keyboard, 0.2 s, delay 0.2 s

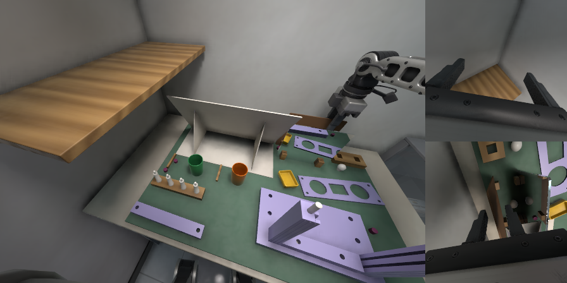R 442 339 419, 1 100 2, -29 2 -96, 33. L -169 -232 427, -44 45 77, 87 0 50, 110. Base. Head 5 46. Camera 510, 0 72 69, 100 0 0

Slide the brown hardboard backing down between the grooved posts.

-
